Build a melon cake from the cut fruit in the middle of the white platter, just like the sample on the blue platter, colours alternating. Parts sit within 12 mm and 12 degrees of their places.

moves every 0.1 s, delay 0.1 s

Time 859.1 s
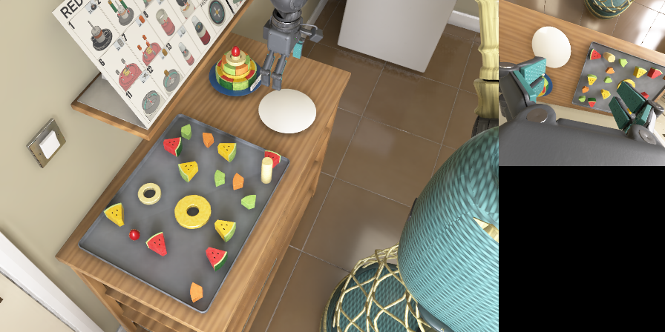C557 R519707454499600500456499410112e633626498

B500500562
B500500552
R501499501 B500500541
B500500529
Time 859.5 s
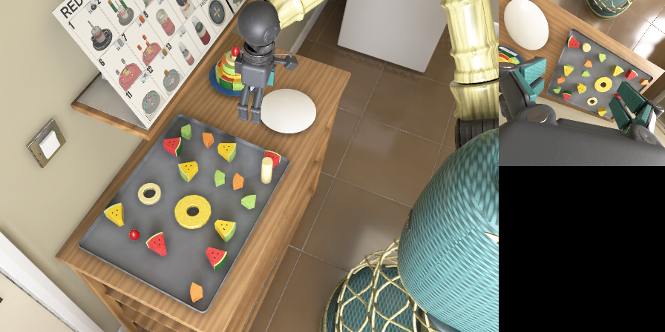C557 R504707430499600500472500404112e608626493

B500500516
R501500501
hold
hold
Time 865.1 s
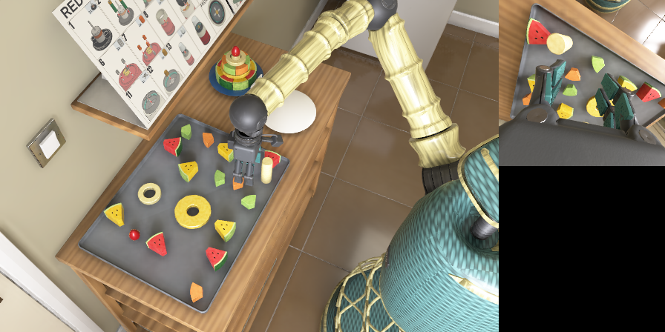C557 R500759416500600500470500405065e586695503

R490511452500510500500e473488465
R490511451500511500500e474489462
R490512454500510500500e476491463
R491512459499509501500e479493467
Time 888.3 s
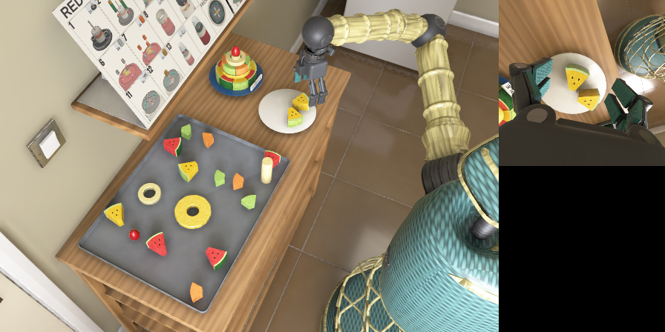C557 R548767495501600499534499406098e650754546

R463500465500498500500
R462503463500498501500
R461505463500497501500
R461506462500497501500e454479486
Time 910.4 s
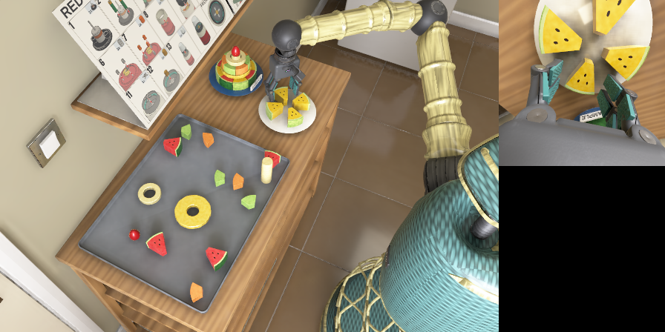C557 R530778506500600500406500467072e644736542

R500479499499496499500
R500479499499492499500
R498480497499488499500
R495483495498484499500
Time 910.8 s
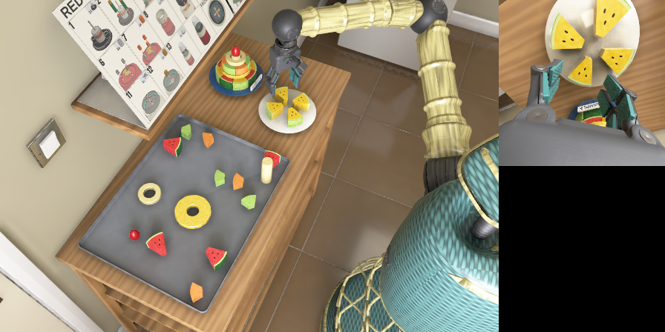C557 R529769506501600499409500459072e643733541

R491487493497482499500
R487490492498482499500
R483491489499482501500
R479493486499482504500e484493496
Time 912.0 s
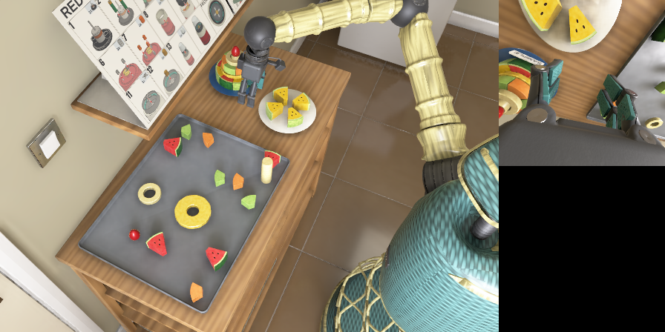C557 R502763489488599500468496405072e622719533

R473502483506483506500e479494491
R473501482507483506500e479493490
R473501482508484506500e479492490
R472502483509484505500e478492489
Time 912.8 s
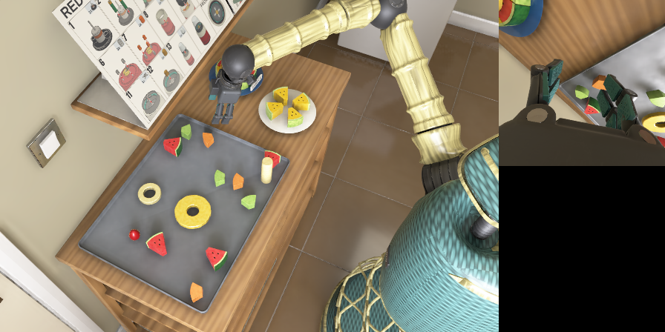C557 R478765475472595514516519403072e602713524

R472502482512485503500e475493483
R472502482512486502500
R472502482512486500500
R472501482513486499500
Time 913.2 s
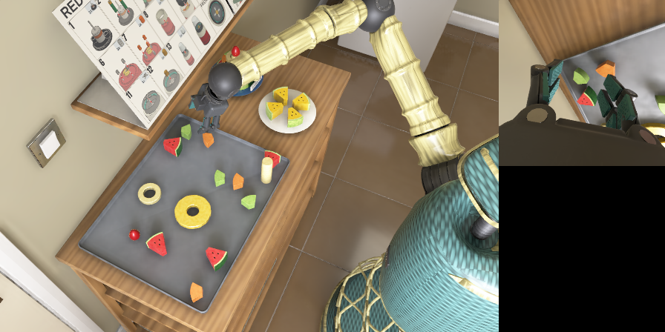C557 R465766468466591524535536414072e591709517

R472502482513486498500
R473503483512486496500e471495475
R475503485512487495500e472498476
R478505486511488493500
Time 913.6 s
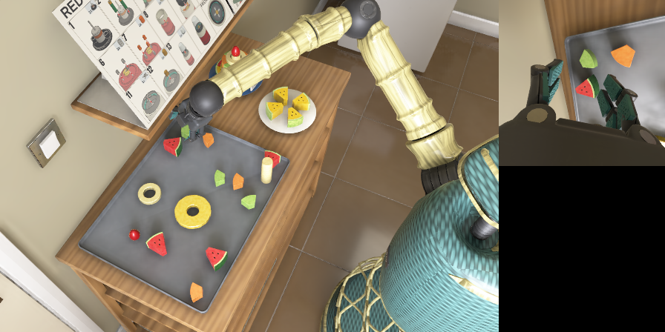C557 R453767460465588533555548431072e578705506

R481505487510488491500
R485506490508488490500
R489506493506490488500
R492506495505491487500
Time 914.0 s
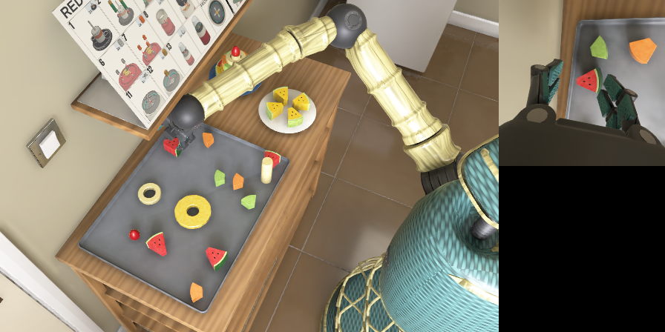C557 R446770456471588539573546449072e567704495

R494506494504491486500e481506484
R496506496504491485500e482508486
R497506498503491485500
R498505497502491485500
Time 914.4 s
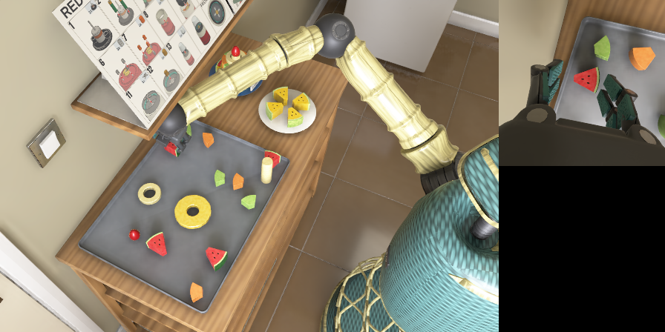C557 R443773454485590541587531463072e558707488

R499504498501492485500
R500503498500494485500
R500504499499495486500
R500503499499495487500e487510490
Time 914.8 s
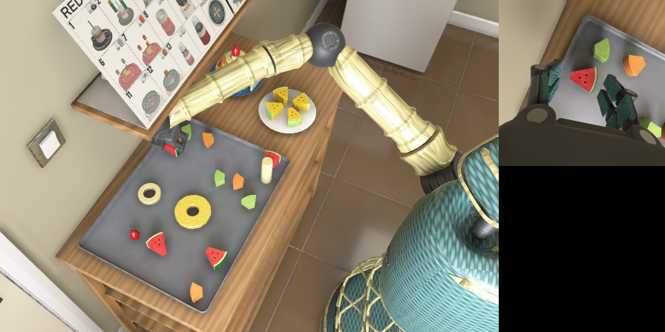C557 R443775453502592540596510473072e552709482

R500501500500497491500
hold
R501500499
hold
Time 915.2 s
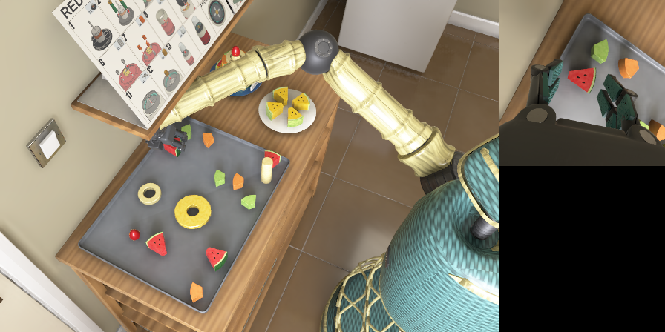C557 R443776453510591539597499476072e547712479

hold
hold
R500500500500499500500
R500502500500498500500
R501504501500498500500
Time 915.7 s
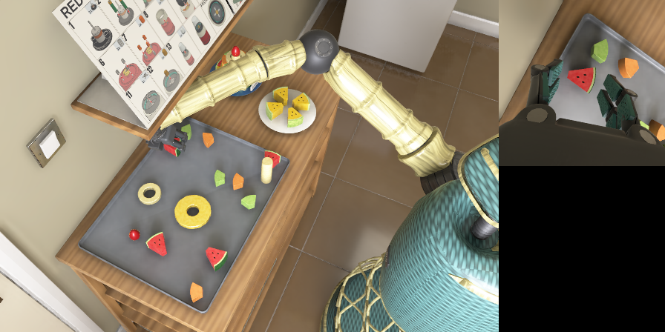C557 R443776453510591540597500477072e547712479

R501505502
R501505502
R501505502
R501505502
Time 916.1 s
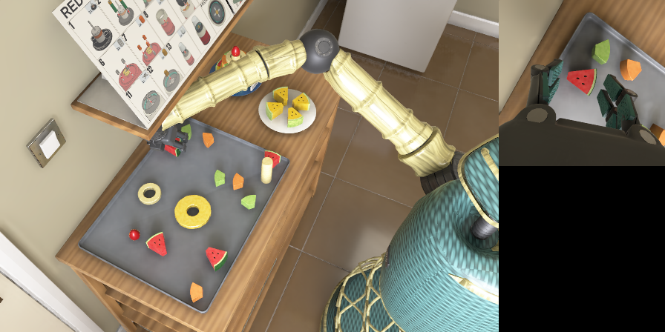C557 R443778454509591540598500479072e548712480

R500505502
R500505502
R500504502
R501504502
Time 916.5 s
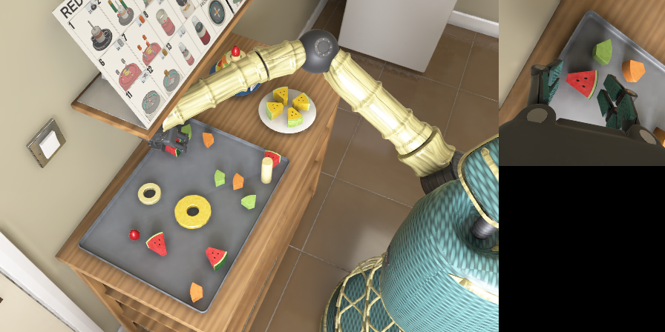C557 R443780455509591540598500479072e548713481

R501505502
R501505502e500505504
R501505502
R500504502
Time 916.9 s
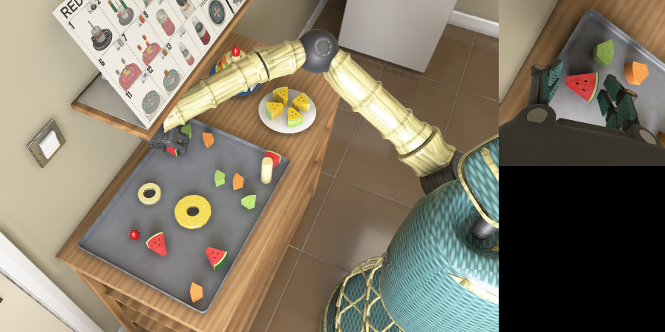C557 R444782456509591540598500479072e548714482

hold
hold
hold
R501500500500500500475
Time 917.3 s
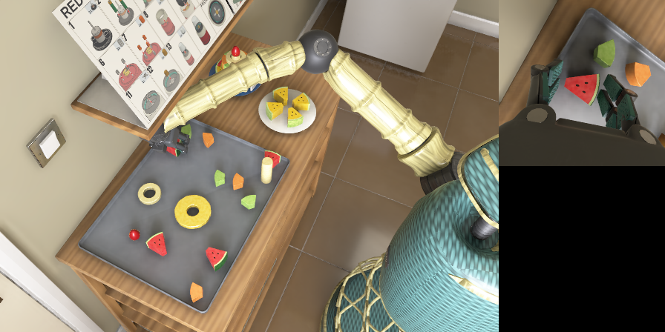C557 R443783457509591540598500479072e548715483

hold
hold
hold
R500499499
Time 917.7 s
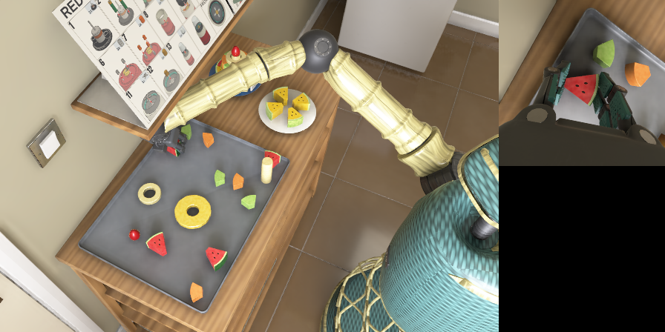C557 R444783457509591540598500479050e548715483

R500495499
R501490499
R506484498
R513480495
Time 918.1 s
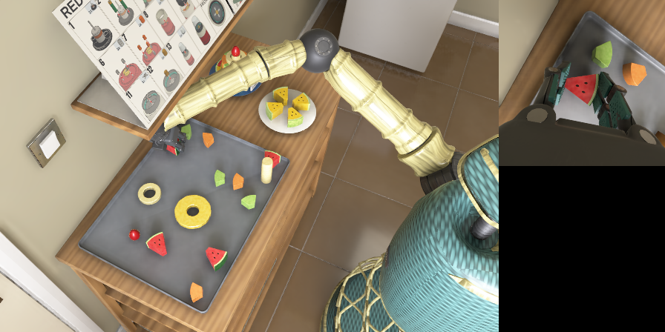C557 R444781456509591540598500479049e548714482

R524483490500500501500e516487511
R535490486e520488516
R545496485e523487518
R551499483e525487519
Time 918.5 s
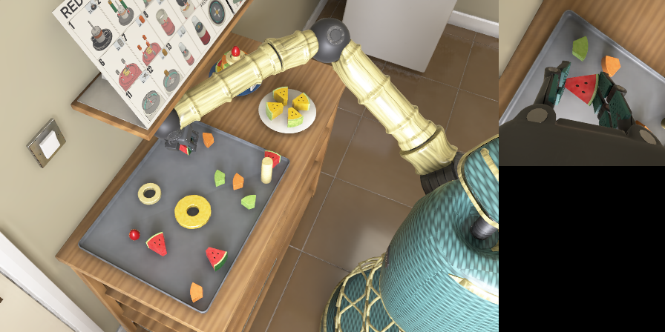C557 R456775452508591540598501479049e555708486

R553501485500501499500e525488519
R554502489e526490520
R551503496e527494522
R547504503499502499500e527497523
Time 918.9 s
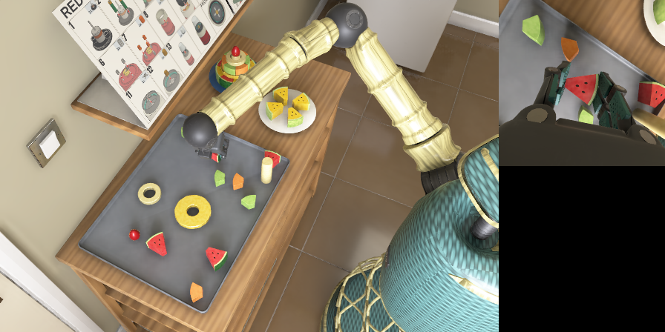C557 R479776445508591540598501479049e567703494

R537507506e522500520
R527509506500501499500e515502515
R516509503
R507507501
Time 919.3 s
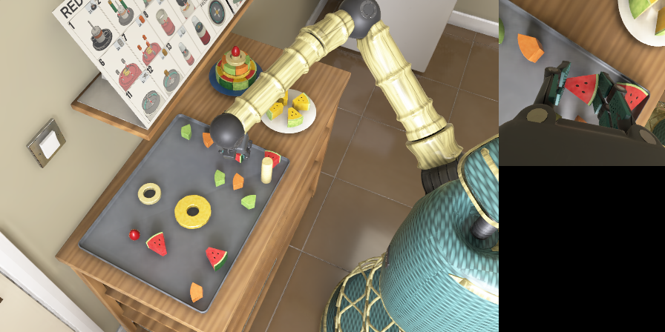C557 R493779447509591540597501477049e577702503

R502504500
hold
R500500500
hold
hold
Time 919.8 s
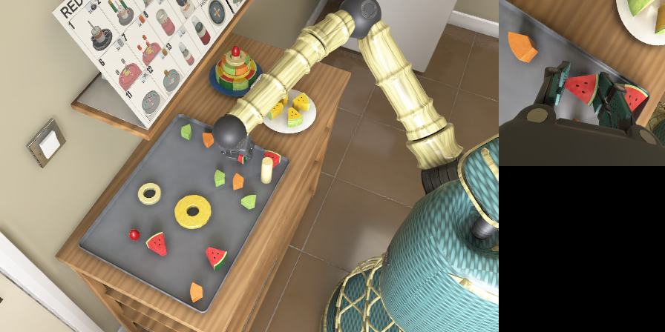C557 R494780448509591540597500477049e577703504

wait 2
R499501499
R499503499
R499505499
R500505500
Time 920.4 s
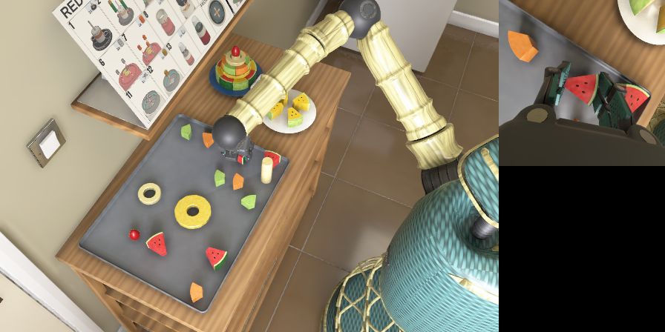C557 R494781448509591540597500477049e577703503

R501504500
R501504500
R500504499
R500499500
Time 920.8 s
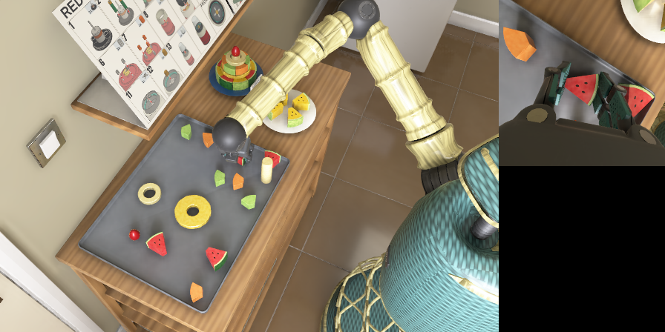C557 R494783448509591540597500477049e576704504

R500499500
hold
hold
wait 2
R500500499500500500519
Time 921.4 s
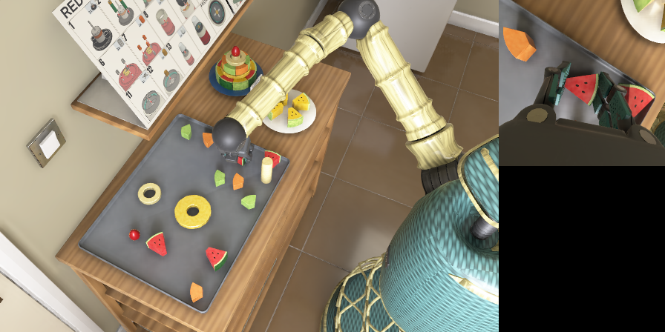C557 R494783448509591540597500477049e577704503

hold
hold
hold
R500499500
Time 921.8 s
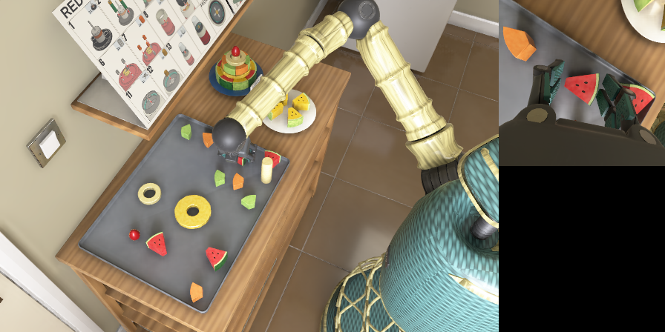C557 R494783447509591540597500477068e576704503

R500495500
R500490500
R500483499
R500478499
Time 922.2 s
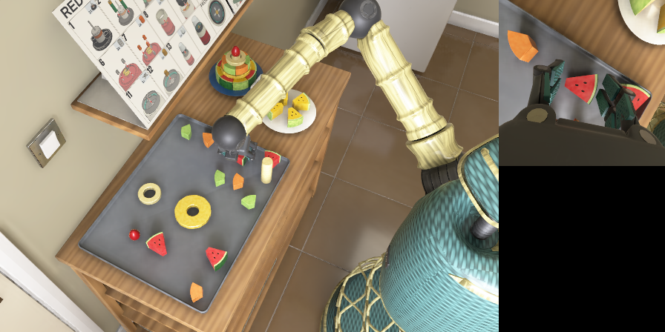C557 R494780448509591540597500477068e577703503

R500480499499498500500e506496501
R500485500498495500500e506500505
R500489501497490500500e508502508
R501490499497486500500e510503510
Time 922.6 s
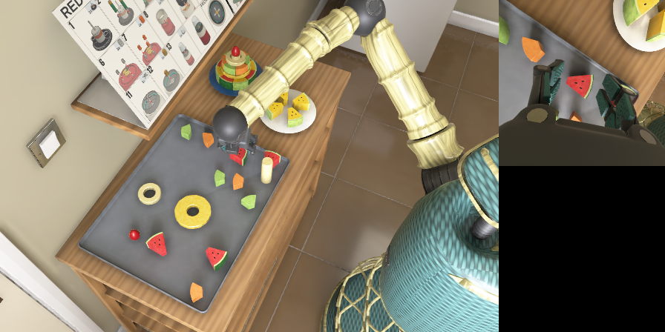C557 R494772448507592538598500482068e580701503

R502491499496484500500
R502492499495483500500
R503494499495482500500
R504495498495481499500e511510516
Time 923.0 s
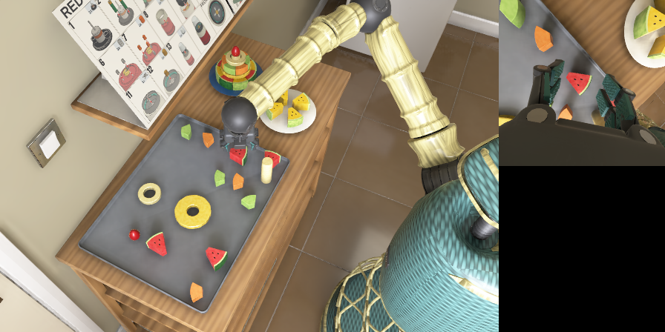C557 R495769447498594533600500507068e585702508

R505496498495481499500e510512516
R506499499495482498500e511512515
R506500498495482498500e510512514
R506502497495481498500e509513514
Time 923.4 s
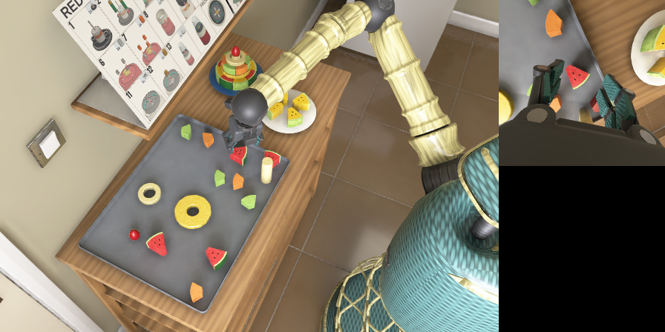C557 R497767447491597524594500535068e590707514

R507503498495481497500e508513513
R507504498495482497500e507513512
R507505497496482497500e506513511
R508506498496482497500
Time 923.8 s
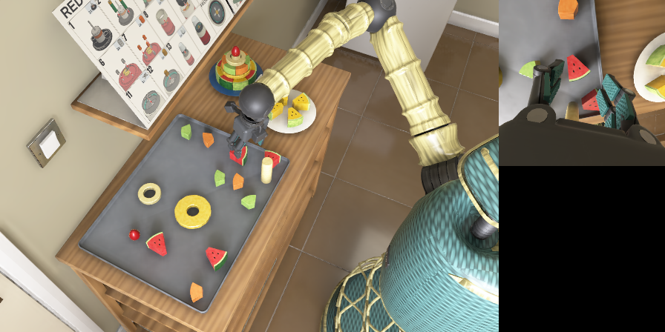C557 R500769446489598515580500560068e593712520

R507506498496481496500
R506505498496481496500
R504505498497482496500
R504506499497482495500e498512506
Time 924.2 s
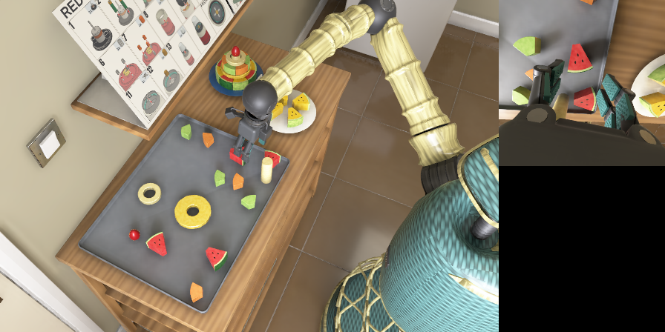C557 R503771445491599506560500580068e595717524

R503506499497482495500e497512505
R501504499498482496500e496510503
R501503499498483496500
R501502499499486496500
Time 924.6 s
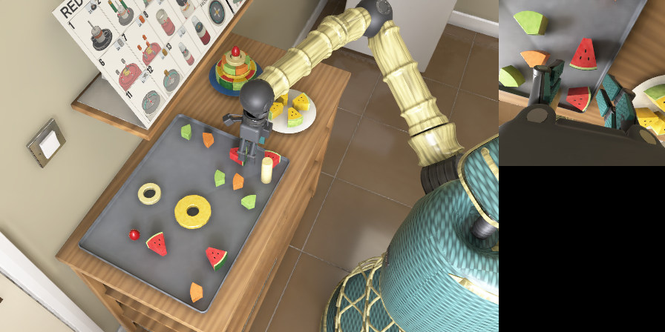C557 R504774444496600501536500593068e594722526

R500502500499490497500
R500501500500494498500
hold
R500500499
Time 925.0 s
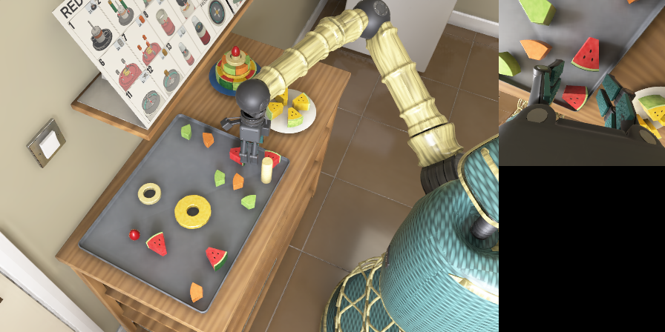C557 R504774445500600500523500597068e593723526

hold
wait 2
R501502499500500500497
R501505499
R501508500
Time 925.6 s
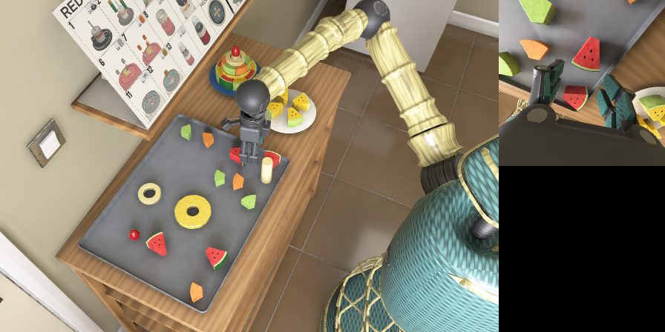C557 R504775444500600500523500597068e593723526

R501510500
R500512500
R500511499
R500509499
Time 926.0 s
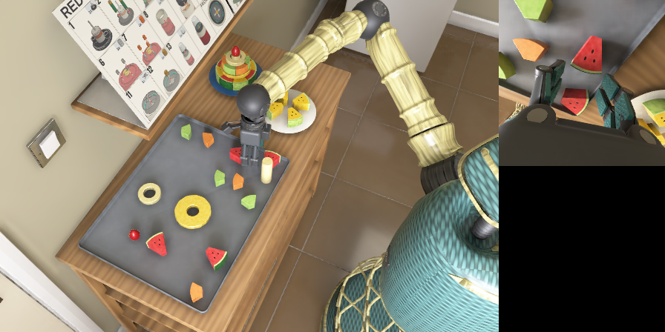C557 R504779444500600500523500597065e593724526

R500506500
R500503500
hold
hold
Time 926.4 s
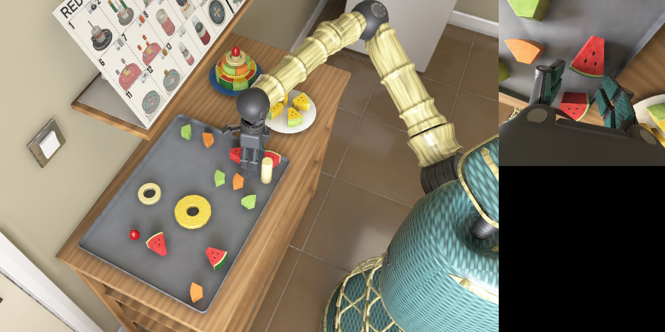C557 R504782444500600500523500597065e593725526

R500500499500500500482
hold
hold
hold
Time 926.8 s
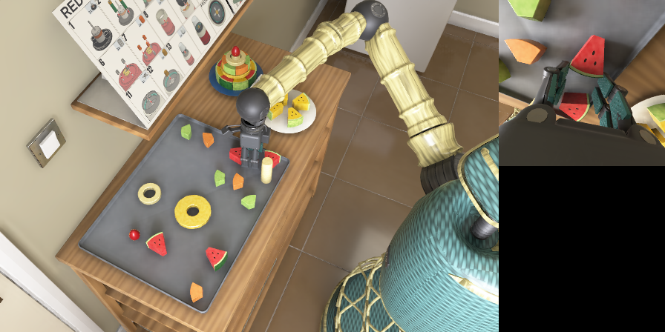C557 R504782444500600500523500597051e592725526

R500499500
R500495500
R501490501e502500501
R505482504500501500500e507499503
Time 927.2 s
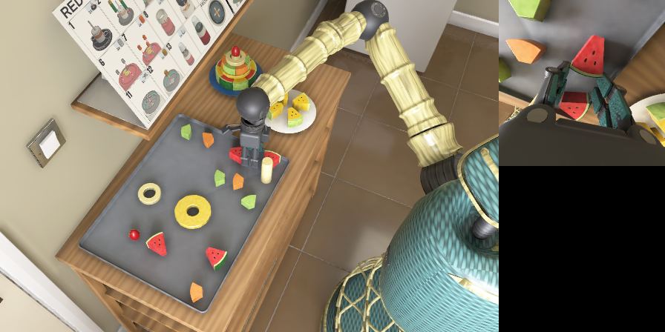C557 R504781444500600500523500597049e593725526

R509477508
R518476515500502501500
R528479521500503501500
R536486528500504500500
